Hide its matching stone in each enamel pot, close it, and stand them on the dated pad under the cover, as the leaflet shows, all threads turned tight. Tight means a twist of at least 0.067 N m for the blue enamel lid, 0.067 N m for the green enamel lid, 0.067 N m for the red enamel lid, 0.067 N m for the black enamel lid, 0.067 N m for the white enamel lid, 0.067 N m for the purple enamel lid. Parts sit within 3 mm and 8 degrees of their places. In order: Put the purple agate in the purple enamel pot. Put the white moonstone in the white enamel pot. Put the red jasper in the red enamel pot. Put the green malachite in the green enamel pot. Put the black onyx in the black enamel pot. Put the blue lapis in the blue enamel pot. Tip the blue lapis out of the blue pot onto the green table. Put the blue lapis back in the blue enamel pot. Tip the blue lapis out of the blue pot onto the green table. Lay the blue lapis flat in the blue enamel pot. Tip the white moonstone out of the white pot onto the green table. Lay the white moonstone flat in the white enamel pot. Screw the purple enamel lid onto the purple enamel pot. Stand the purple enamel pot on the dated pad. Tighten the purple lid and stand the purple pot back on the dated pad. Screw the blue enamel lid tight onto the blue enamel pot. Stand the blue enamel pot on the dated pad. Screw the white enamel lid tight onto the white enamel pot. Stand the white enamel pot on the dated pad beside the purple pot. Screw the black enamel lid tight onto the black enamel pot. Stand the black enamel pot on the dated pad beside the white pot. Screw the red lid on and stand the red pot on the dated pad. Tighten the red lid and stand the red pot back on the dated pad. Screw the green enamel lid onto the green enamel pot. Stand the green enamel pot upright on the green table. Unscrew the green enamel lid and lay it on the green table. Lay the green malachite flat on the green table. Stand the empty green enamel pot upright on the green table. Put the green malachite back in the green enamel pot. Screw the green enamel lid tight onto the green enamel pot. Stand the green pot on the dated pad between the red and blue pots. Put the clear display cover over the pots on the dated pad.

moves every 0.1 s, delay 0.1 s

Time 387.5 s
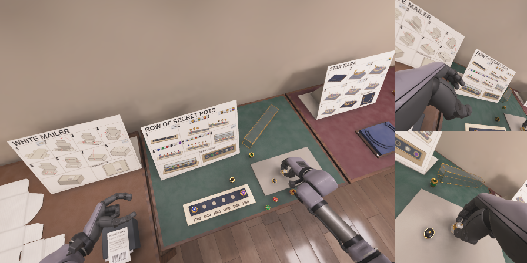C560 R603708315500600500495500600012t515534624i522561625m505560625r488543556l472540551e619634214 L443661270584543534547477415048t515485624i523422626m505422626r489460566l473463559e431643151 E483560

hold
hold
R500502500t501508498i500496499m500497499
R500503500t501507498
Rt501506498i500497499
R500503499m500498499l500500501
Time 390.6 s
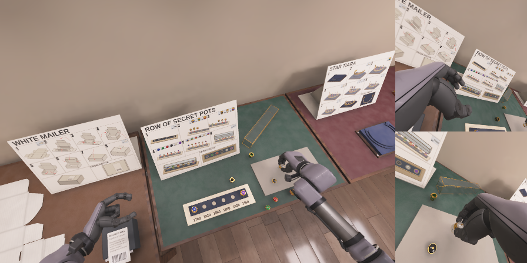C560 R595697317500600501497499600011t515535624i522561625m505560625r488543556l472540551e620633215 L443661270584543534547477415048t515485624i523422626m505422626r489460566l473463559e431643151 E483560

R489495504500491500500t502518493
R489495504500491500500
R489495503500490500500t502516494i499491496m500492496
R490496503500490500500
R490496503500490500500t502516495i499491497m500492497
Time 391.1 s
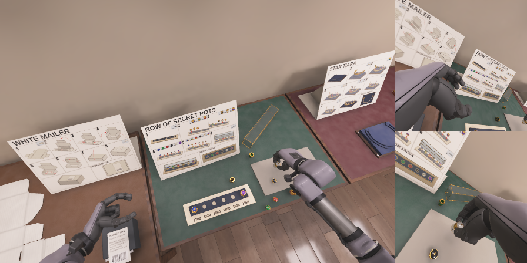C560 R589694319500600501478499598011t515534624i522561625m505560625r488543556l472540551e620633218 L443661270584543534547477415048t515485624i523422626m505422626r489460566l473463559e431643151 E483560

R489496504500490500500t502519493i499490497m500492497
R490496503500491500500t502521492i499489496m500491496
R490496503500491500500t502520493m500490496
R490496503500490500500t502519493i499490497
R489496504500490500500m500491496
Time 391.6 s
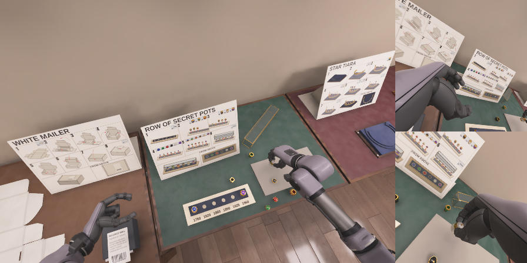C560 R584692320500600501464499593011t515535624i522561625m505560625r488543556l472540551e619634220 L443661270584543534547477415048t515485624i523422626m505422626r489460566l473463559e431643151 E483560

R489496504499491500500
R489496503499491501500t502517494m500492496
R489496503500491501500t502516495i499491497
R490496503500492500500t502515495m500493497
R489496503500492500500i499492497
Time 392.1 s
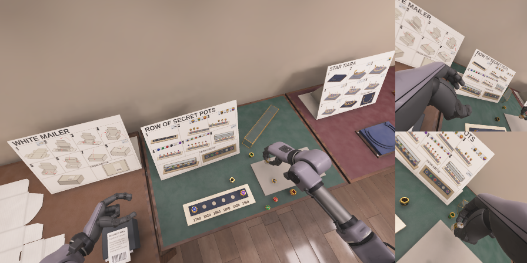C560 R579690322500600500449499586011t515534624i522561625m505560625r488543556l472540551e618635224 L443661270584543534547477415048t515485624i523422626m505422626r489460566l473463559e431643151 E483560

R489496504500493500500
R489497504500493500500
R488498504500493500500
R489499503500494500500
R494500502
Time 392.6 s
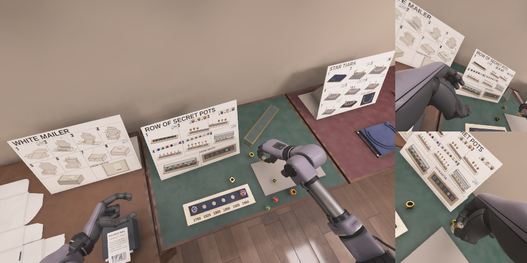C560 R572689324500600500437500578011t515534624i522561625m505560625r488543556l472540551e613638228 L443661270583543534547477415048t515485624i523422626m505422626r489460566l473463559e431643151 E483560

R498500501
hold
hold
B498504500
B491514500
B482527500
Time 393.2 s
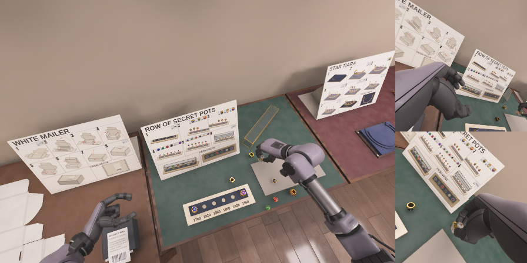C560 R572689324500600500437500578011t515534624i522561625m505560625r488543556l472540551e612639228 L443661270584543534547477415048t515485624i523422626m505422626r489460566l473463559e431643151 E483560

B474539500
B470546500
B470545500
B475538500
B482527499
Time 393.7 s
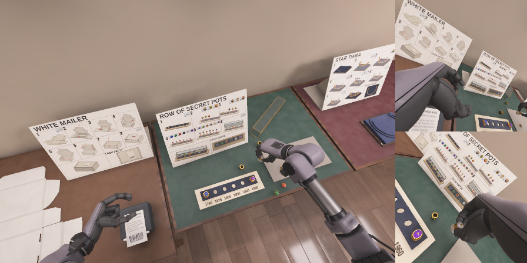C561 R572687322500600500437500578011t515534624i522561625m505560625r488543556l472540551e613637227 L444658268584543534546477414048t515485624i523422626m505422626r489460566l473463559e431641150 E483560

B491513499
hold
hold
hold
hold
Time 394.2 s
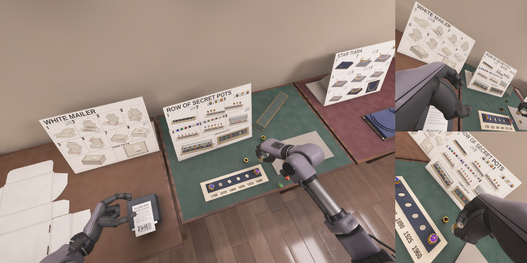C560 R570687327500600500437500578011t515534624i522561625m505560625r488543556l472540551e610637232 L441659273584543535547477415048t515485624i523422626m505422626r489460566l473463559e429642154 E483560

hold
hold
hold
R488503507497497506500 L494508511497498496500t500499500
R475504515494494513500 L487515523493495492500
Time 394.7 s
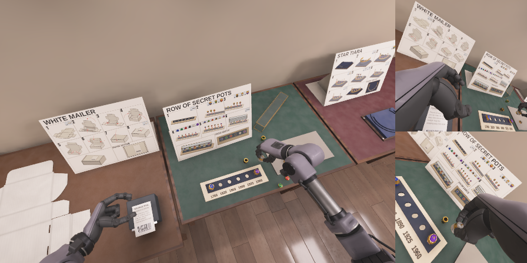C560 R569687327500600500437500577011t515534624i522561625m505560625r488543556l472540551e610637232 L441659272583543535547477415048t515485624i523422626m505422626r489460566l473463559e429642154 E483560

R463499521494491517500 L482519534491494488500
R459493520496490517500 L481519537490493487500
R456489517498490517500 L482519540489493484500
R454484518499490518500 L483518545488493482500
R451479520500489518500 L485514552487494480500
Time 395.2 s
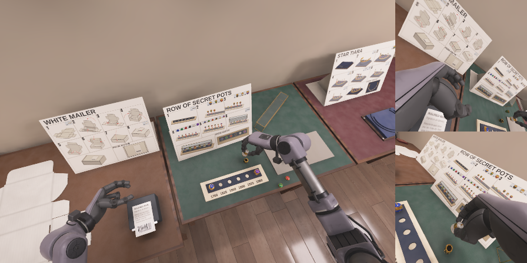C560 R548686335472595490427486567011t515534624i522561625m505560625r488543556l472540551e595642248 L432669290588528538547451426047t515484624i523422626m505422626r489460566l473463559e428649178 E483560

R450475520502489518500 L488509555486495478500
R450472519503489518500 L493502558485497476500
R450470518504489518500 L498495559484499476500
R450466519504489518500 L505487559484501476500
R450464518505489518500 L512480556485503476500
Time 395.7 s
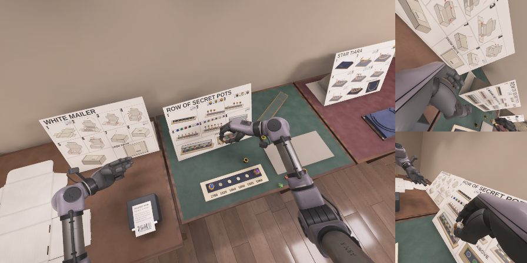C560 R524673344448584485423462552011t515534624i522561625m505560625r488543556l472540551e582642261 L428670316592502539526422443047t515484624i523422626m505422626r489460566l473463559e426648207 E483560

R452462517506490517500 L519473550485504478500
R454461516506490517500 L524468545486506481500
R458460515506491516500 L527466537488507484500
R458459513507491517500 L531463533488507486500
R461460511507492516500 L531464527489507489500
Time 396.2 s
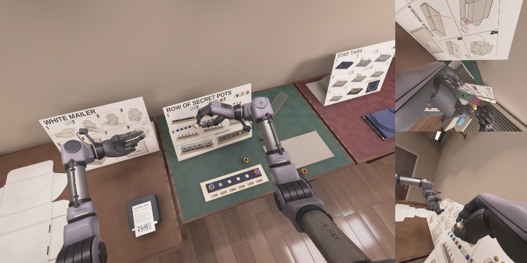C560 R499653352428567481431435533011t515534624i522561625m505560625r488543556l472540551e566635277 L438655341591476534489408463047t515484624i523422626m505422626r489460566l473463559e427633240 E483560

R465461510506492515500 L531465522491507490500
R468462508506493513500 L531466518492507491500
R470463507506494513500 L530468516493507493500
R474467505505495512500 L527471512494506494500
R478471504505496510500 L523475509494505495500
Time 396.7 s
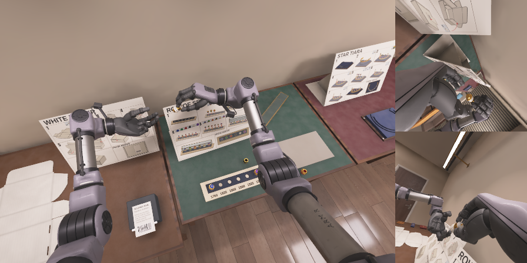C560 R480632357416549477447417516011t515534624i522561625m505560625r488543556l472540551e553623289 L454636352589464527469407482047t515484624i523422626m505422626r489460566l473463559e432619256 E483560

R487482503503497506500 L514485505496504497500
L505495502
hold
hold
L500500500
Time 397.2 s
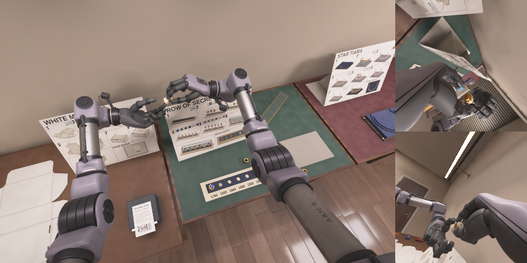C560 R474624358412542475455411510011t515534624i522561625m505560625r488543556l472540551e548617294 L460629355589461525463408489047t515484624i523422626m505422626r489460566l473463559e434613261 E483560

hold
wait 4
Rt501516494
R501500501
hold
hold
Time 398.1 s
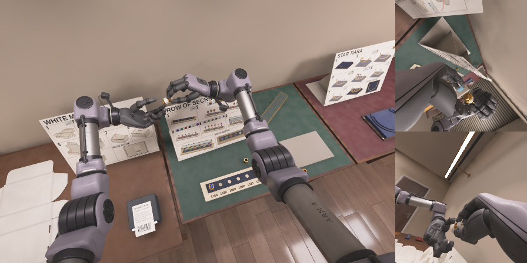C560 R474624358412542476455411510011t515534624i522561625m505560625r488543556l472540551e548617294 L460629355589462525463408489047t515484624i523422626m505422626r489460566l473463559e434614261 E483560

Rt502517494i499491497m500492496
Rt502518494m500491496
hold
Lt500498500i500503500m500502500
R499500500500501501500 L504498502t500495500i499506500m500506500
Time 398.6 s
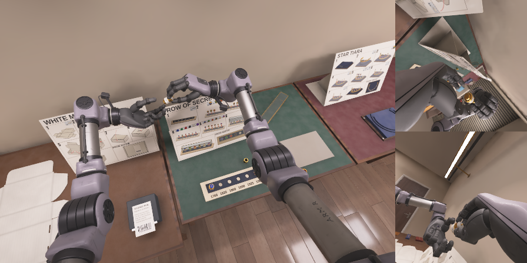C560 R474624358412542476455411510011t515534624i522561625m505560625r488543556l472540551e548616294 L460629355589462525463408489047t515484624i523422626m505422626r489460566l473463559e434614261 E483560

R499500500500501502500 L509495503501499500500t500492500i499509500m500509500
R499500500500501503500 L512494504t500490500i499510500m500510500
L512495503t500489500m500506500
Rt502517494m500492497 L509495503t500497500i499506499m500506499
L507496502t500497500m500505500
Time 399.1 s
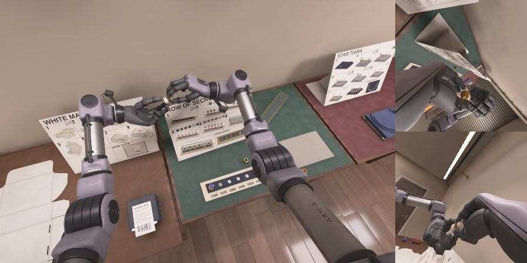C560 R474624358411539477458410511011t515534624i522561625m505560625r488543556l472540551e548617294 L465627356589461525463408487022t515471624i522434626m505433626r489460566l473463559e437614261 E483560

L504498501t500498499i500503499m500502499
R500500500499501500500 L503500501501499500500t501489497i499506498m500504498r500500498l500500498
Lt502483494i499510497m500507496r500500497
R500500499498501499500t502516494 L501500500502499500500m500507497r500500497l500500497
Lr500500497
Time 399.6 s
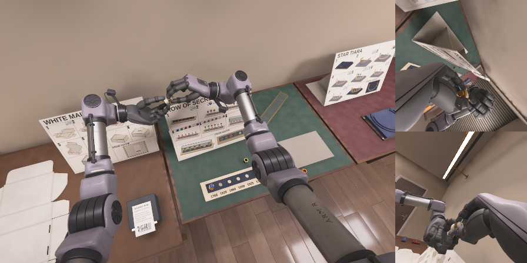C560 R474624358411539477458410512011t515534624i522561625m505560625r488543556l472540551e548618293 L467627357589461525464408486016t515469623i522437625m505437624r489460563l473463558e439615261 E483560

R500499500498501500500 L500500500502499501500t501486496r500500497l500500498
Lr500500497l500500498
R500500500498501500500 L500500499502499501500m500506498r500499497l500500498
R500499500495503499500 L500499500504498501500
R500500500490505497500 L500499500507497502500t501487496i499508498m500505498r500499497l500499498
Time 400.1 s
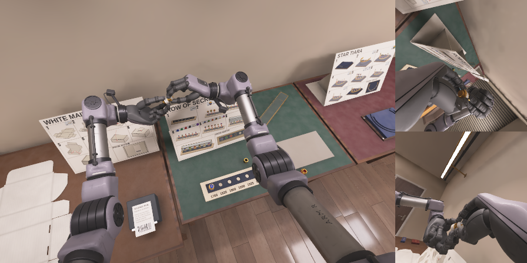C560 R474624358411539477457411516011t515534624i522561625m505560625r488543556l472540551e549619292 L467626357589462526465408482016t515469623i522437625m505438624r488459559l473463554e439617259 E483560

R500500499485507496500 L500500499511495503500t501488497m500504499r500499498l500499498
R500500499482509495500 L500500499514493504500t501489497i499507498
R500500499479510494500 L500500499516492504500t500490497r500499499l500499499
R499500500476512493500 L500500500518491504500l500499499
R499500500473513493500 L500500500520490505500t500491497m500504498
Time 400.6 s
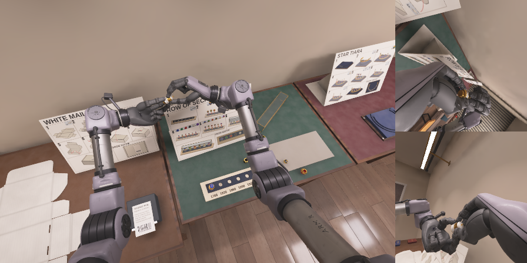C560 R474624358411540478454425548011t515534624i522561625m505560625r488543556l472540551e550629283 L467626357588461526474413458016t515469624i522437625m505437625r488458556l473461552e442625254 E483560

R499500499472514493500 L500500499522490506500l500499499
R499499500470515492500t502517494m500491496 L501500499523489506500t501489497
R499499500468516492500 L501500500524488506500t502486496i499509497m500506498
R499499501467517491500 L501500500525488506500t502484495i499510497m500507498
R499499500466517491500 L500501499525488506500
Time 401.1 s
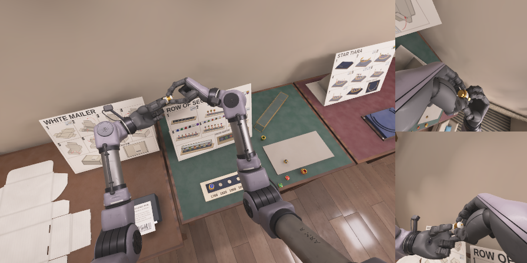C560 R474623358411541479465468588011t515534624i522561625m505560625r488543556l472540551e544637272 L467626357588461527495435424016t515469623i522438625m505438624r488457556l472460551e448634245 E483560

R499499501466516490500 L500501499525487507500
R499499501466516490500 L500501500526487507500t501486496
R499499501466516490500 L501500500525488506500
R498499501467516491500 L500500500524488506500t501487496i499509497m500505498
R498499501468515491500 L500501499524489506500t501488496i499508497
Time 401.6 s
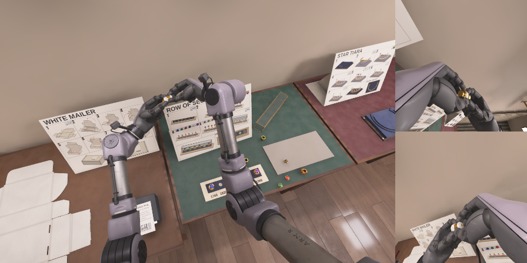C560 R474623358412544480492529595011t515534624i522561625m505560625r488543556l472540551e531634271 L467626356587459528519476405016t515469624i522438625m505438625r488457556l472460551e451638240 E483560

R499500501470514491500 L501501500523490506500t501489497m500504498
R499499501472513491500 L501501500521490506500i499508498
R499499501474511492500 L501501500519491505500t501488497
R499500501476510493500 L500501500518492505500t501487496i499509497m500505498
R499500501479509494500 L500500500515493504500
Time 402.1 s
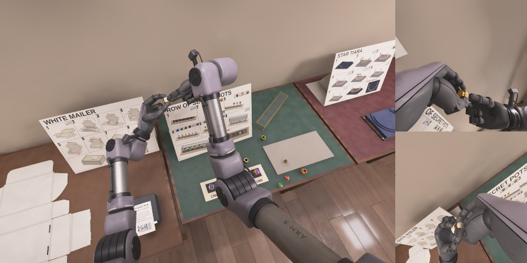C560 R474623359414545478520570568011t515534624i522560625m505560625r488543556l472540551e523623279 L467627356586457528537514408016t515468624i522437625m505437624r488457556l472460551e447636242 E483560

R499499500483507495500 L500500500513493504500t500491498i499508498m500504499
R500500500487505497500 L500500499510495503500t500492498i500507498m500503499
R500500500493503498500 Lt500493498
R499500500497501499500 L500500500502499501500t500492498
Lt500493498i500505498m500502499
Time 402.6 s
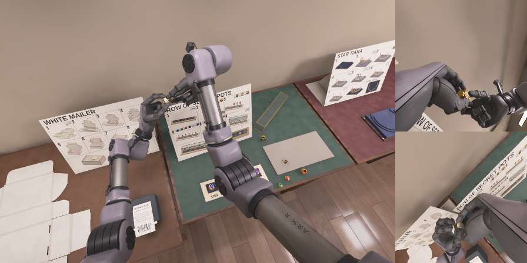C560 R473623359414546477531582548011t514534624i522561625m505560625r488543556l472540551e522616284 L467627356585456528544531416017t515469624i522438625m505437625r488457556l472460551e444631247 E483560

L500500500500500500500
Lt500495499i500504499m500501500
R500500500501500500500t504517494 L501500500499501500500t500498500i500502500m500501500
Lt500501500i500500501m500501500
R500500500501499501500 L501500500499501499500i500500499m500500499
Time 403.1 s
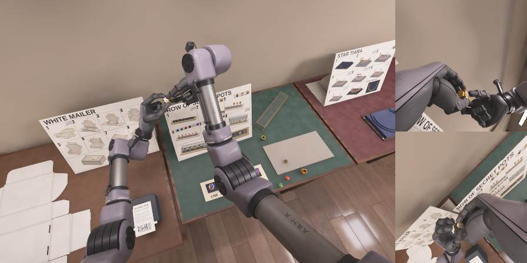C560 R473623359414546477531582548011t515534624i522561625m505560625r488543556l472540551e522616284 L467626356586457528543531415018t515470624i522437625m505437625r488457556l472460551e444631247 E483560

R500500500502498501500 L501501500498501499500t500501500i500500499m500499500
R500500500507496502500 L500501500494503499500t500501500i500499500
R500499500513494503500 L500500500490505498500t500503500i500497500m500497500
R500500499519492505500 L500500499486507496500t500504500i500496500m500496500
R500500499524489507500 L500500500482508495500
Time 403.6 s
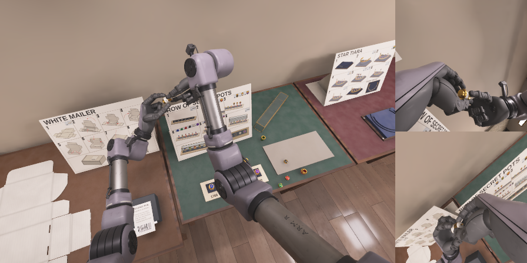C560 R473623359414546477524576561011t516534624i522561625m505560625r488543556l472540551e522618282 L467627356586457527539521410024t515472624i522433625m505434625r488457556l472460551e445634245 E483560

R500501499528486508500 L499499500479510494500
R501500499532485509500t501517494 L499498500476511493500t500501500i500499500m500499500r500502504l500501504
R501500499535483510500 L499499500473512492500r500503506l501502505
R501501499537482511500 L500499501471513492500t500501500m500499500r500502508l501502506
R501501499540481512500 L499500501470514492500l500501504
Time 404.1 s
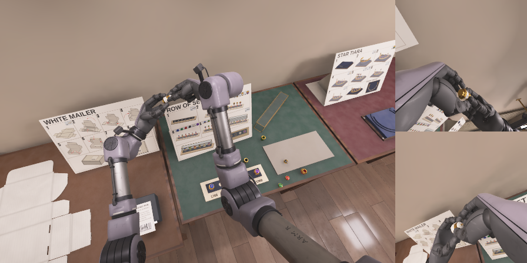C560 R473623358413545479495534594011t516534624i522561625m505560625r488543556l472540551e527630274 L467627356586458528521479404029t515475624i522431625m505431625r489460561l473462555e450638239 E483560

R501501499541481512500 L499498502469515492500r500500504l500500503
R501501500541480512500 L500500501468515491500l500500502
R501502500541480512500 L500499501468515491500
R502501501540480512500 L500500501469515492500
R501501500538481512500 L499499501471515493500
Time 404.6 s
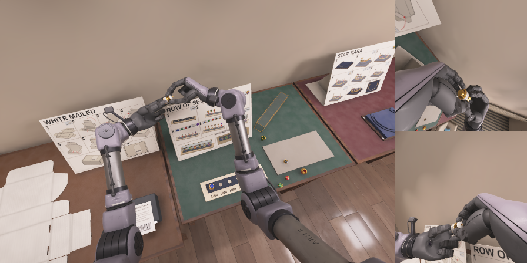C560 R473624358412543479461461584011t516534624i522561625m505560625r488543556l472540551e542637272 L467626357587460528490430429030t514475624i522431625m505431625r489460566l473462559e449634244 E483560

R501500501536482511500 L499499501473514493500
R501501502534483510500 L499499501474513493500
R501500502531485509500 L500500501477511494500
R501499501527486509500 L500499501480510495500
R501499500521489507500 L500499500484508496500
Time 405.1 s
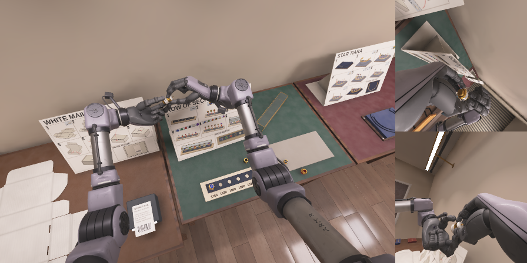C560 R473624358411540479455417533011t516534624i522561625m505559625r488543556l472540551e550628285 L467626357588461526469410471030t514475624i522431625m505431625r489460566l473462559e441623255 E483560

R501499500516491505500 L500499500487506497500
R500500500510495502500t500517494 L500500500493504498500
L500500500
hold
R500500499
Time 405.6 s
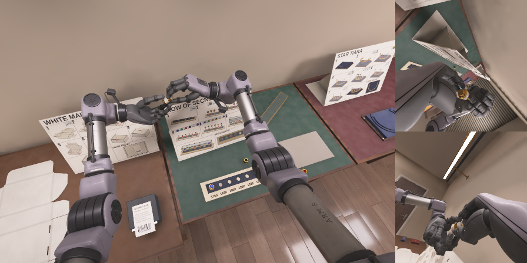C560 R474624359411539478458410510011t515534624i522561625m505560625r488543556l472540551e548617293 L467626357589461525463408487030t514475624i522431625m505431625r489460566l473462559e438615261 E483560

hold
hold
hold
R500500500499499500500 L500501500t501497500i500502500m500503500
R500500500498498500500 L500502501500500501500t501496500i500504500m500504500
R500499500498499500500 L500502501501499501500m500504500
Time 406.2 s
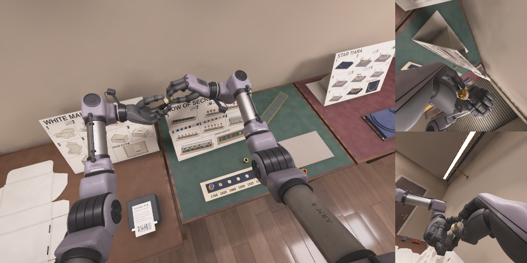C560 R474624358411539477458410511011t515534624i522561625m505560625r488543556l472540551e548617293 L467626357589461525463408487029t515475624i522431625m505431625r489460566l473462559e438615261 E483560

R500499500498500500500 Lt500497500i500504500m500504500
R500501500498501499500 L500501499502499500500t500500501i500504500
R500500500498501499500 Lt500494498i500502499m500502499r500500499
L500500500502499501500t501484495i500506498m500506497r500500497l500500498
R500500500499500500500 Lt502475491i499510497m500510496
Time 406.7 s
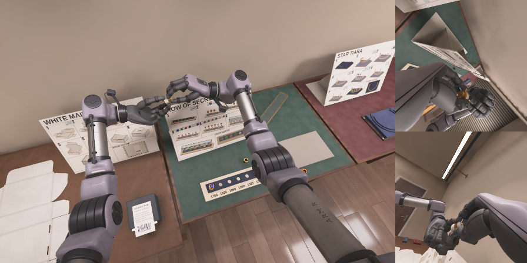C560 R474624358411539475457411514011t515534624i522561625m505560625r488543556l472540551e548617293 L467627357589461525464408485020t515471624i522437625m505437625r489460566l473462559e439616260 E483560

R500500500498501500500 L500501500501499500500i499511496m500510495r500500497l500500497
R500499500497501500500 L500500500502499500500t503478491i499511496m500511495r500500497
R500499500494503499500 L500500499505498501500t503477492i499513496m500512496l500500498
R500499500491505498500t503516495 L500500500508497502500t502479492i499511496m500511496r500500497l500500498
R500499500486507496500 L500500499511495503500t502480493i499511497m500510496l500500498
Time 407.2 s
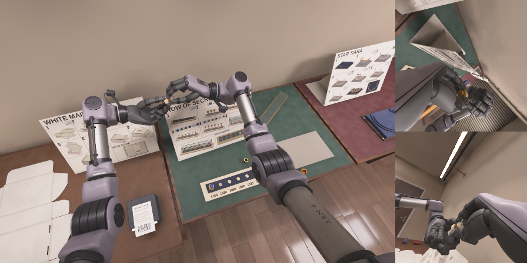C560 R474624358411538475457412519011t514534624i522560625m505560625r488543556l472540551e549620292 L467626357589461525466408480015t516468623i522438624m505438624r489460561l473462556e440618259 E483560

R500500500482509495500 L500500499513493504500t501482494i499509497m500508497r500499497l500499498
R500500500478510494500 L500500499516492504500t501484495i499508498m500507497l500499498
R500500499476512494500 L500501499518491505500t501486496i499507498m500506498l500499498
R500500499474513493500 L500500500520490505500t500488497i500506498r500499499l500499498
R499499499472514493500 L500500500521490505500t500489497m500505498
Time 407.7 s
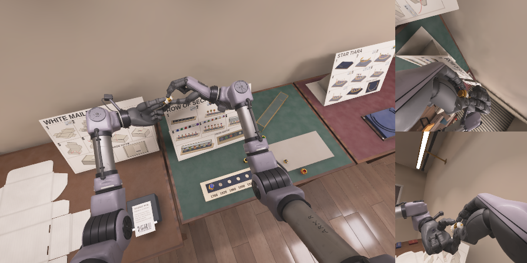C560 R474624358411539476454429553011t515534624i522560625m505560625r488543556l472540551e550631281 L467627357589462526476414454016t516469624i522438625m505438625r488459557l473461552e444627252 E483560

R499499500469515492500 L500500500523489506500t500490497i500505499r500499499l500499499
R499499500468516492500t502516495i500493497m500492496 L500500499524488506500m500504498r500499499
R500499500467517491500 L501500499525487506500t501491497i500504499r500499499
R500499500467516491500i500493498 L500501499525488506500
R499499501466516490500t502517494i500492498 L500501500525488507500i500505498m500505498
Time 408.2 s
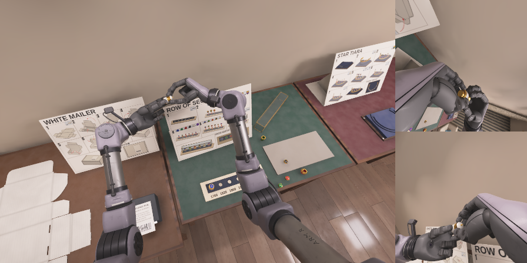C560 R474624358411540479467475591011t515534624i522560624m505559625r488543556l472540551e542638271 L467626356587460528497439421016t515469624i522437625m505438625r488457556l472460551e449635244 E483560

R498499501465516490500t502518494m500491496 L500501500525487507500t500489497i500506498m500506498
R499499501467516490500 L500501500525487506500t500487497i499507498
R499500501467516490500t502516494m500492496 L501501500525488506500t500485496m500507497
R499500501468515491500t503516495 L500501500524489506500
R499499501469514491500t503515495i500493497 L500501500522489506500t500487496
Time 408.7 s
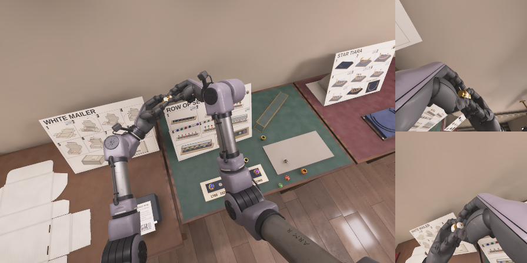C560 R473623358412542480495535594011t515534624i522560625m505560625r488543556l472540551e529632272 L467627357586458528522480404016t516469624i522437625m505438625r488457555l472460551e451638239 E483560

R499500500472513492500 L500501500520490506500t500489497m500506498
R499499500474512492500 L500501500519491506500t500490497i500506498m500505498
R499499500477510493500t503517494i500492497m500491496 L500501500518492505500
R499499501480509494500t503519493i499490497m500490496 L500501500516493504500t500491497
R500500501483507496500t503520493m500489495 L500501500513494503500
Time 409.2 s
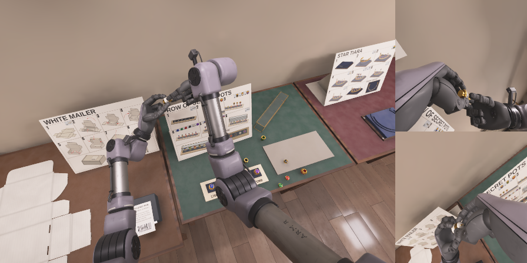C560 R473623359413545480522573565011t515534624i522561625m505561625r488543556l472540551e523622280 L467627357586457528539517409016t516469624i522437625m505438625r488457555l472460551e447635243 E483560

R500499500487505497500m500488495 L500500500509496503500t499490497
R500499500493503498500t503519493 L500500500505498502500t499488497m500506498
Rt503518493m500489495 Lt500486496i500507498
Rt503517494
Rt503516494 Lt500487496
